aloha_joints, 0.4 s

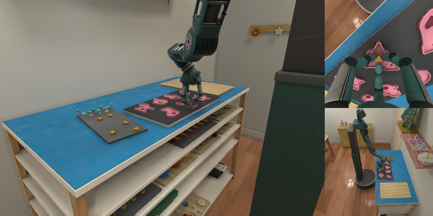R joints 35 20 66 -35 -107 -63, 348 -263 814, 0 0 -100, 92 39 0, 21, tips 0 -18 152, 16 9 153, -16 9 153. Torso joints 772. Base. Camera -139 509 1115, 61 -71 -34, -76 -65 -1
[0.615, 0.352, 1.150, -0.608, -1.862, -1.091, 0.14, 0.000, -0.018, 0.152, 0.016, 0.009, 0.153, -0.016, 0.009, 0.153, 0.772, 0.000, 0.000, 0.000]

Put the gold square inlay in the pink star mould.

[0.615, 0.346, 1.198, -0.616, -1.898, -1.117, 0.18, 0.000, -0.021, 0.152, 0.018, 0.010, 0.153, -0.018, 0.010, 0.153, 0.772, 0.000, 0.000, 0.000]
